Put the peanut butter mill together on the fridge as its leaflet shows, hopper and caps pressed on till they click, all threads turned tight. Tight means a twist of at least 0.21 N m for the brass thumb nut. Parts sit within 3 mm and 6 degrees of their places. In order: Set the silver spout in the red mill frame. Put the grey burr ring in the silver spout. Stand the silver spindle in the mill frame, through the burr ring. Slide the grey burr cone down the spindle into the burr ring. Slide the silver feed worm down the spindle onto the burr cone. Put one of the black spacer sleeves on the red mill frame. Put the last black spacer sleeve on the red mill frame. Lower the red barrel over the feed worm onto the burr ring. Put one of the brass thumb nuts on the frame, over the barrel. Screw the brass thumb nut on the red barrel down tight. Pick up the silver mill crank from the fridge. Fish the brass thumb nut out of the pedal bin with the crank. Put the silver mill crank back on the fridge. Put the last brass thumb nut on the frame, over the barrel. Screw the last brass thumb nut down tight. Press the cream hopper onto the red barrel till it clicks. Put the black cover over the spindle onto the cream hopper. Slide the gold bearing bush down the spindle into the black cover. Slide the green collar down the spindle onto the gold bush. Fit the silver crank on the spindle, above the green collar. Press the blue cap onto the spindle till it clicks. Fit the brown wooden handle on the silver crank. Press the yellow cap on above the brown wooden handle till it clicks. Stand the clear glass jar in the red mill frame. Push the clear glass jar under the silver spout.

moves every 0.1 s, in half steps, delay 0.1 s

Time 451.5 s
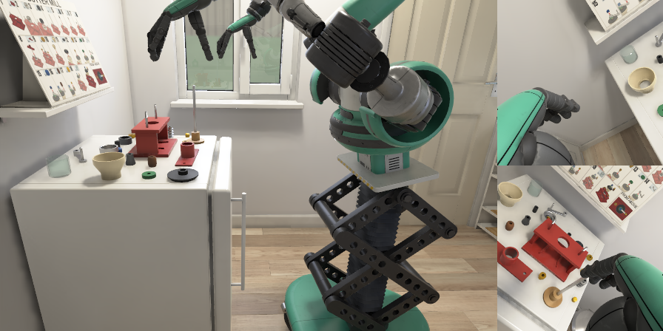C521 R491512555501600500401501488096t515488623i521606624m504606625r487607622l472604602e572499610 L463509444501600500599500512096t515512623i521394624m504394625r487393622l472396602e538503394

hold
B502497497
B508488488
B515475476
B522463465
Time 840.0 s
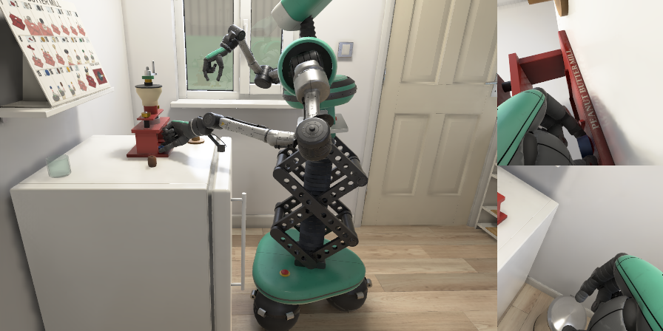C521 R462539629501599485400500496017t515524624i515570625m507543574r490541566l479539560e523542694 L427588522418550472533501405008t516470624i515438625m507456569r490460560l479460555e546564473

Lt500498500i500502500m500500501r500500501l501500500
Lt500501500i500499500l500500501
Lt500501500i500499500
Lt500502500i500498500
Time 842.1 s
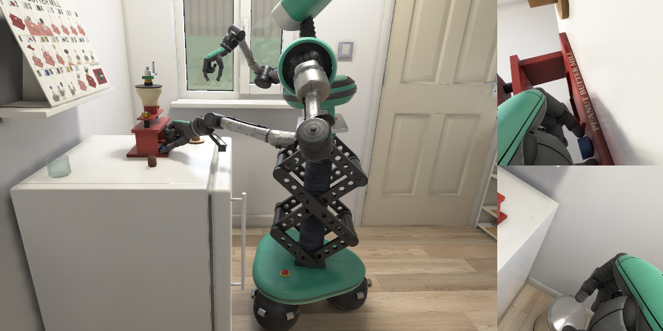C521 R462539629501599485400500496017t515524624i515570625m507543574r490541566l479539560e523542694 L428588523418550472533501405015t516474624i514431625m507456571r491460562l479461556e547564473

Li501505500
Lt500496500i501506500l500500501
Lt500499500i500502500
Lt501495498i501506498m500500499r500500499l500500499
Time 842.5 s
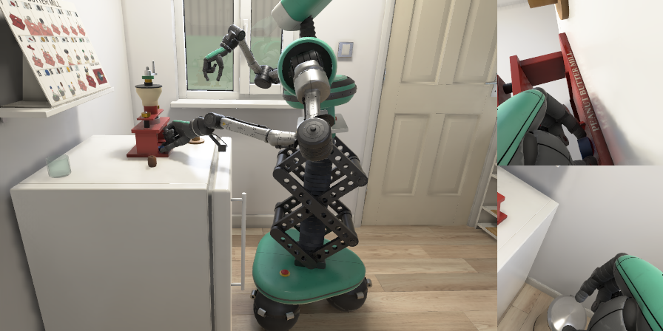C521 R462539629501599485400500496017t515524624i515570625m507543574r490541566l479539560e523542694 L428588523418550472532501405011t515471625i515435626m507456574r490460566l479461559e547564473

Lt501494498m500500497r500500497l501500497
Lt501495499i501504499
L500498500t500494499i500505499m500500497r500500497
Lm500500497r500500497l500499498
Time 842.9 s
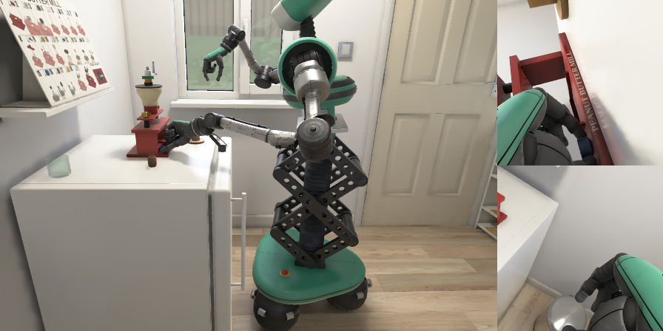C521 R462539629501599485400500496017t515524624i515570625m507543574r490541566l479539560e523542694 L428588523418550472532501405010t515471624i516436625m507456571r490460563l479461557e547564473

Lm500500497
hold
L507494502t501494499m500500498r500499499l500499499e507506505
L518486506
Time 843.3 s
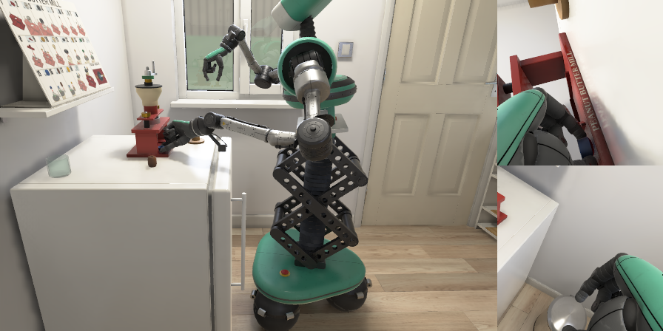C521 R462539629501599485400500496017t515524624i515570625m507543574r490541566l479539560e523542694 L428588523418550472532501405010t515471624i515436625m507456568r490460561l479460555e548564473

L529480510
L532478511500498500500
L527482509502494493500
L519484505504490486500
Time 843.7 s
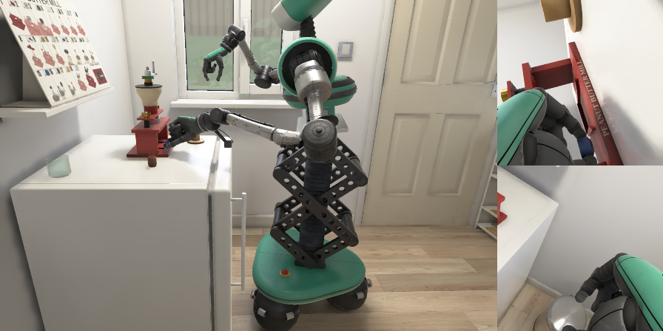C521 R462539629501599485400500496017t515524624i515570625m507543574r490541566l479539560e523542694 L434584525419551471534501406009t515471625i515436625m507456567r490459560l478459554e552565474

L512484503508484478500
L512486498512478473500
L515486496515476470500
L515486493515474470500
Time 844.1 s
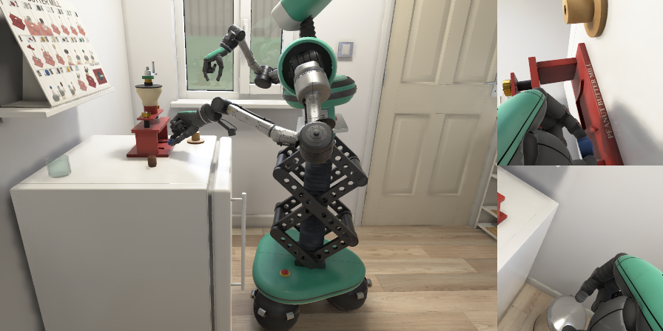C521 R462539629501599485400500496017t515524624i515570625m507543574r490541566l479539560e523542694 L438582524436568465548501412009t515470625i515436625m507456567r490459560l478459554e548567476

L514486492516474472500r500499499
L511488488519474472500
L512490486519476472500
L512492483520476474500
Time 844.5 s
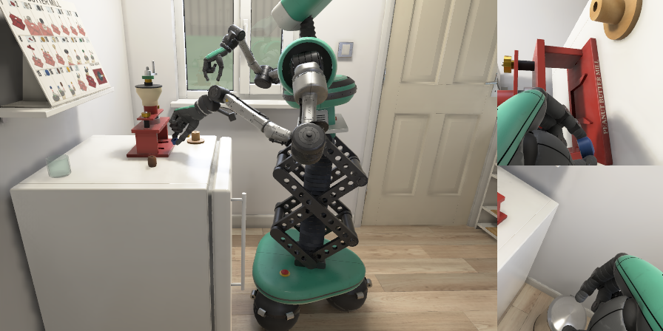C521 R462539629501599485400500496017t515524624i515570625m507543574r490541566l479539560e523542694 L441580522454581465562501421009t515470625i515436625m507456567r490458560l478459554e542568477

L512494483521476475500
L511496481523474474500
L508496481524474476500
L508498481525476477500
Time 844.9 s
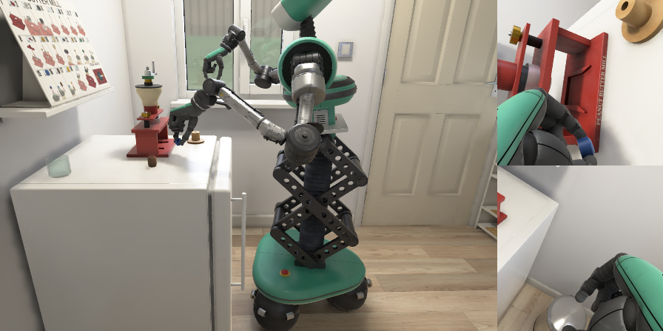C521 R462539629501599485400500496017t515524624i515570625m507543574r490541566l479539560e523542694 L443580519474593472574501433009t515470625i515436625m507456567r490458560l478459554e538569478

L508500478525476480500
L507500477525476480500
L507502477526474482500
L507504477529474482500
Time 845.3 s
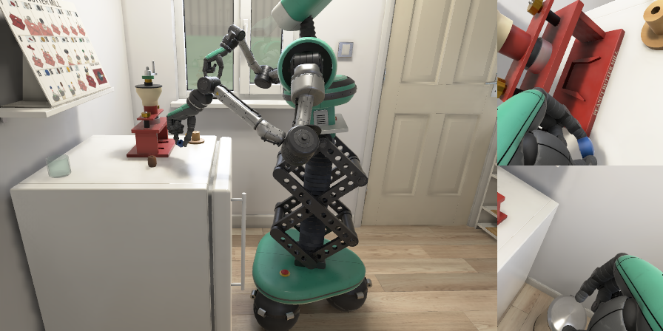C521 R462539629501599485400500496017t515524624i515570625m507543574r490541566l479539560e523542694 L446580515491599487585501447009t515470625i515436625m507456567r490458560l478459554e538571480

L507506477529476482500
L506508475529476485500
L504508476530476486500
L504510476530474486500
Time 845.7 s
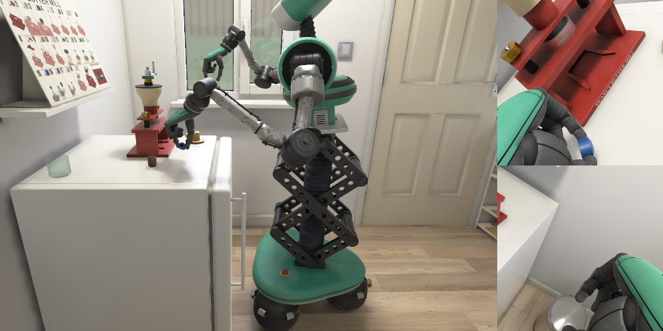C521 R462539629501599485400500496017t515524624i515570625m507543574r490541566l479539560e523542694 L447582511503600508593500463009t515470625i515436625m507456567r490458560l478459554e539574483

L504512476530476489500
L505512478531476491500
L505514478532476492500e515524532
L505514478532474492500
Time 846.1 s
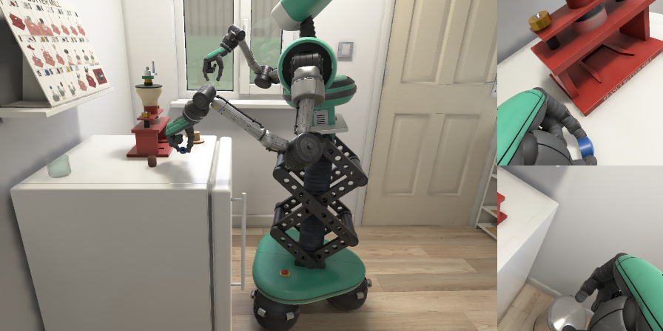C521 R462539629501599485400500496017t515524624i515570625m507543574r490541566l479539560e523542694 L448584507506595530598500479009t515470625i515436625m507456567r490458560l478459554e542578488

L507516479529476495500
L508516481528478496500
L506512485522484498500
L504506492
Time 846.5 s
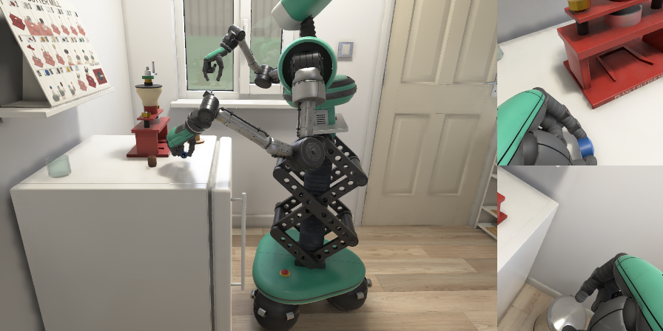C521 R462539629501599485400500496017t515524624i515570625m507543574r490541566l479539560e523542694 L450587504503587548600500494009t515470625i515436625m507456567r490458560l478459554e546582493

hold
hold
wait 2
L500504500
L500510500
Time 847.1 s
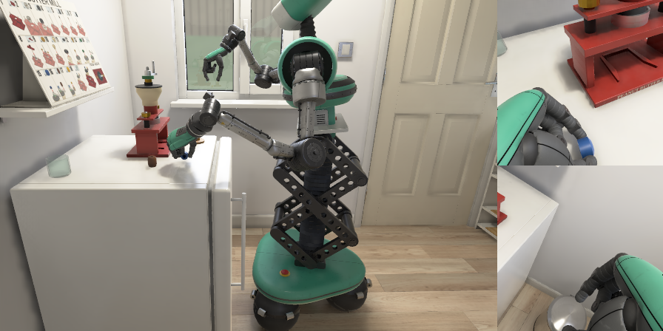C521 R462539629501599485400500496017t515524624i515570625m507543574r490541566l479539560e523542694 L450587504503587549600500495009t515470625i515436625m507456567r490458560l478459554e546582494

L500514500
L500512500
L500508500
hold
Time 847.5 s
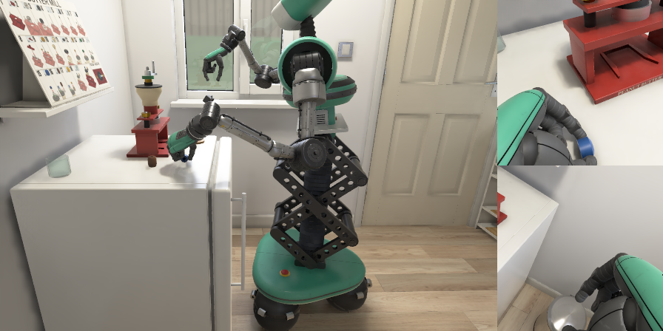C521 R462539629501599485400500496017t515524624i515570625m507543574r490541566l479539560e523542694 L450590504503587549600500495009t515470625i515436625m507456567r490458560l478459554e547583494

hold
Lt500495499i500503500
Lt500498500i500501500
Lt500501500i500499500
Lt500502500
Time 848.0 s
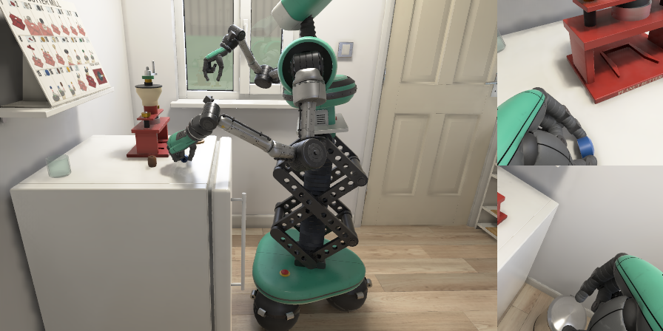C521 R462539629501599485400500496017t515524624i515570625m507543574r490541566l479539560e523542694 L450590504503587549600500495010t515471625i515436626m507456567r490458560l478459554e547583494

Lt500502500i500498500
Lt500503500i500497500
Lt500505500i500495500m500500501r500500501l500500501
Lm500501503r500501503l500501502
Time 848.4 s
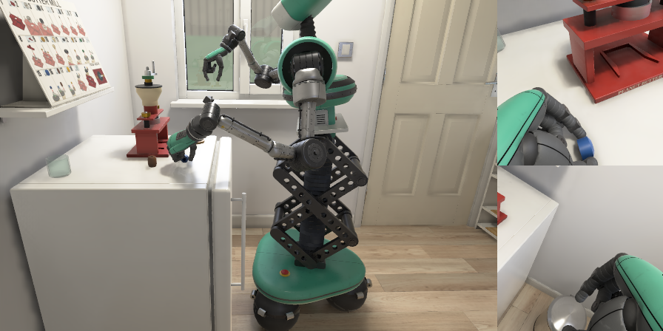C521 R462539629501599485400500496017t515524624i515570625m507543574r490541566l479539560e523542694 L450590504503587549600500495014t515473625i515433626m507456567r490458560l478459554e547583494

Lm499501505r500501505l501502503
Lm499500505
Lm500500503l501501502
L500498500m500500502r500500502l500500502
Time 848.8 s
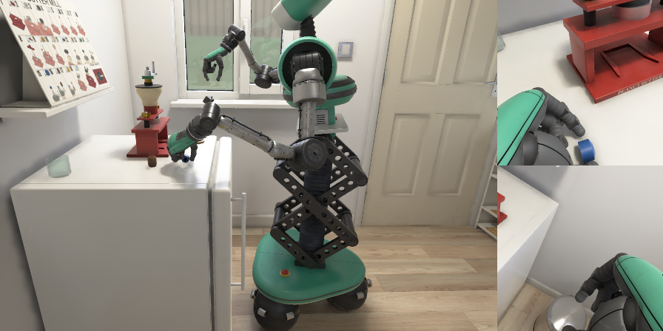C521 R462539629501599485400500496017t515524624i515570625m507543574r490541566l479539560e523542694 L450590504503587549600500495019t515477625i515430626m506457572r490460564l479461557e547583494

Lm500500502
L501496502493500501500
L501496504483500501500
L501496504476500501500
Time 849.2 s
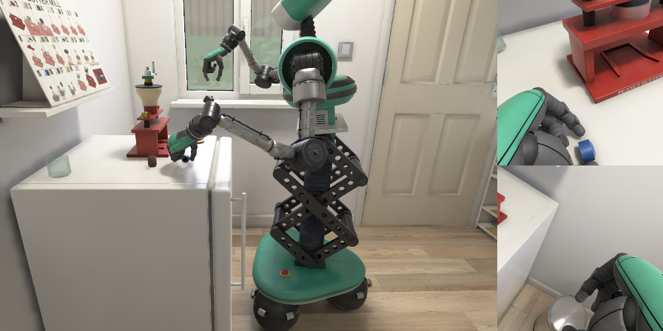C521 R462539629501599485400500496017t515524624i515570625m507543574r490541566l479539560e523542694 L450590504502589545600500495019t515477625i515430626m506457574r490460566l479461559e547582494

L501498504474500503500
L501498504473500501500
L501498504471500502500
L499498506470500501500
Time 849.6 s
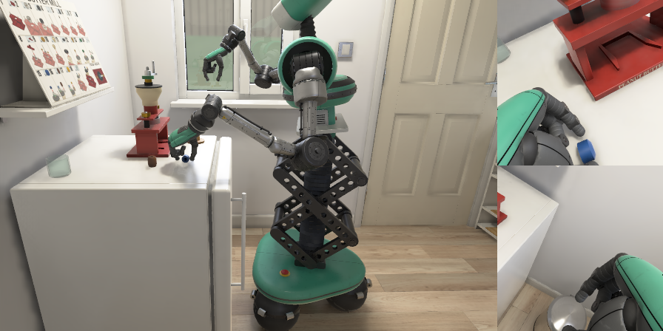C521 R462539629501599485400500496017t515524624i515570625m507543574r490541566l479539560e523542694 L450590504501596527600500495019t515477625i515430626m506457574r490460566l479461559e548581491

L501498507468500502500
L501498507467500503500
L502500506466500502500
L502500506464500503500
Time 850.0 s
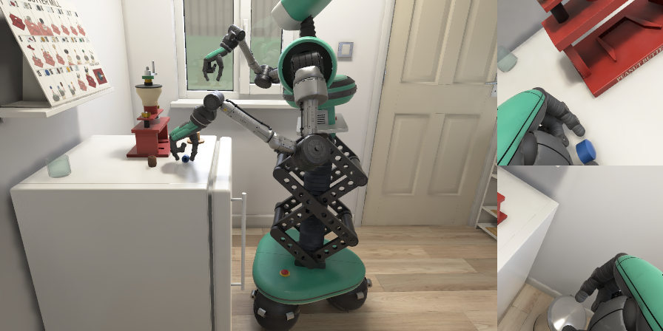C521 R462539629501599485400500496017t515524624i515570625m507543574r490541566l479539560e523542694 L450590504500600505600500495019t515477625i515430626m506457574r490460566l479461559e548578488

L501500507464500503500
L501500507464500503500
L501500507463500501500
L501500507463500501500
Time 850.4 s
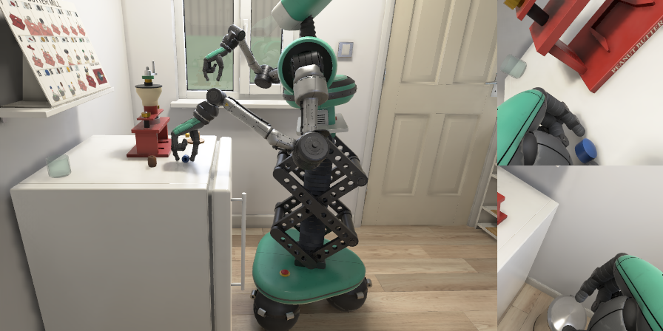C521 R462539629501599486400500496017t515524624i515570625m507543574r490541566l479539560e523542694 L450590505498598479600501494019t515477625i515430626m506457574r490460566l479461559e547576484

L499502506464500503500
L501502504464500503500
L502502506466500502500
L502502506466500502500
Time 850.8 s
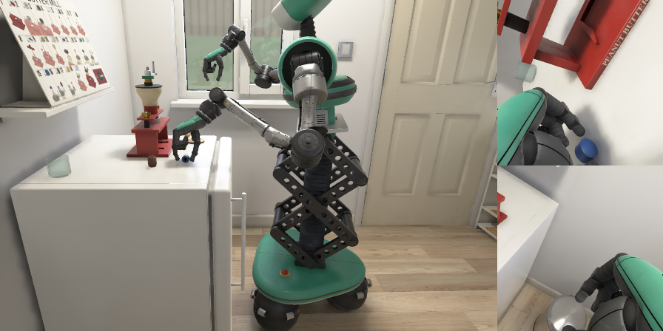C521 R462539629501599486400500496017t515524624i515570625m507543574r490541566l479539560e523542694 L450590505497590456600501494019t515477625i515430626m506457574r490460566l479461559e543573481

L499504506468500502500
L499504506468500502500
L501504504470500501500
L501502504473500501500
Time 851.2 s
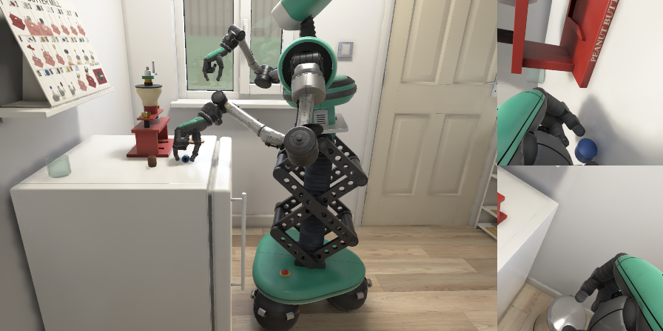C521 R462539629501599486400500496017t515524624i515570625m507543574r490541566l479539560e523542694 L450590505495577437600501494019t515477625i515430626m506457574r490460566l479461559e538571480

L500502503474500503500
L500502503476500501500
L500504503478500502500
L501502502487500500500
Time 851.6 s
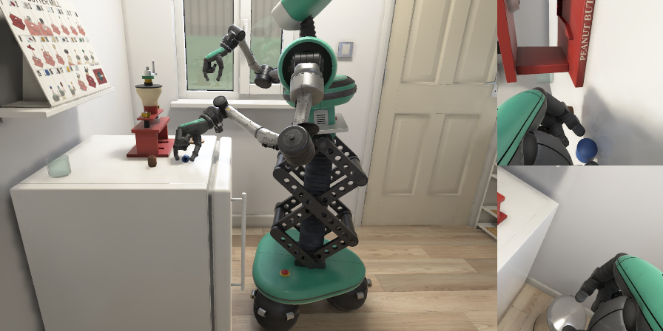C521 R462539629501599486400500496017t515524624i515570625m507543574r490541566l479539560e523542694 L450590505494566425600501494019t515477625i515430626m506457574r490460566l479461559e535571481

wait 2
L500500500500500500500
hold
L501500502
L501500504
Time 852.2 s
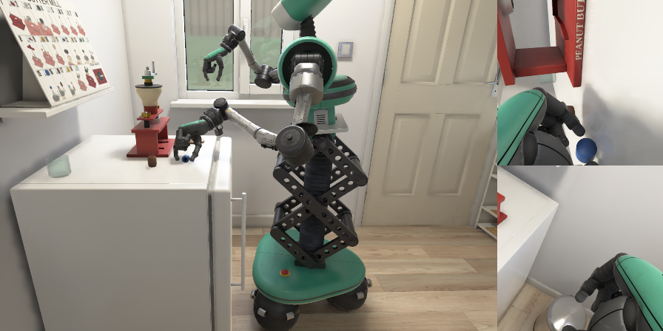C521 R462539629501599485400500496017t515524624i515570625m507543574r490541566l479539560e523542694 L450590505494564423600501494019t515477625i515430626m506457574r490460566l479461559e535571481

L501500504
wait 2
Lt500496500i500503500
Lt500494500i500506500
Lt500494500
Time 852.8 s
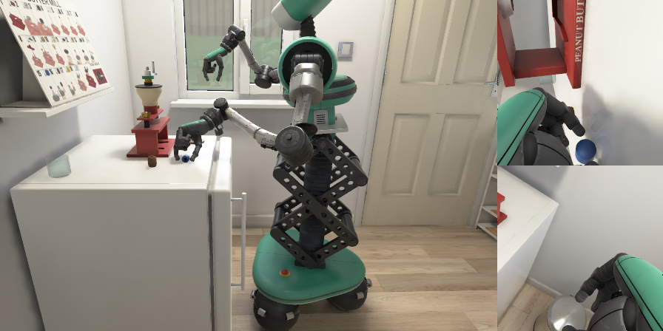C521 R462539629501599485400500496017t515524624i515570625m507543574r490541566l479539560e523542694 L450590506494564423600501494017t515476625i515431626m506457574r490460566l479461559e535572482

Lt500494500i500506500
Lt500495500i500506500
Lt500500499i500504500
Lt500496498i500505498m500500499
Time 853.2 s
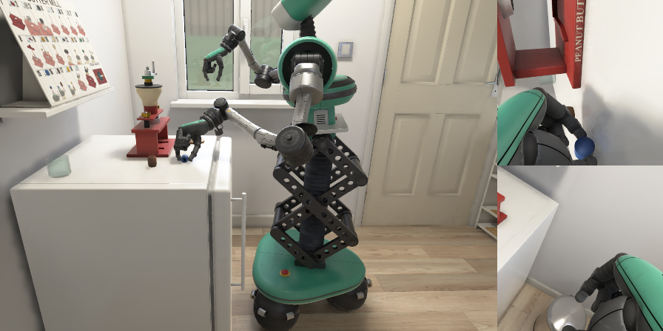C521 R462539629501599485400500496017t515524624i515570625m507543574r490541566l479539560e523542694 L450590506494564423600501494009t515471625i515436626m506457574r490460566l479461559e535572482

Lt500491497i501509497m500500497r500500498l500499498
Lt501486496i502511496r500500497l501500497
Lt501487497i502510497m500500497l501499497
Lm500500497r500500497l501499498
